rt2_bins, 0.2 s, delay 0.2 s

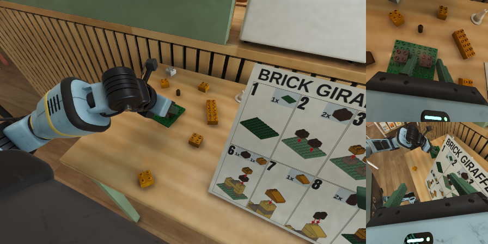R 382 -114 275, 20 79 -57, 97 -25 -1, 110. L 552 242 42, 64 -11 -76, -17 -99 0, 48. Base. Camera 212 32 436, 59 27 -76, 42 -91 0

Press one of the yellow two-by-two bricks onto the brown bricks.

0 128 128 128 128 128 128 0 160 116 136 127 126 132 94 128 128 128
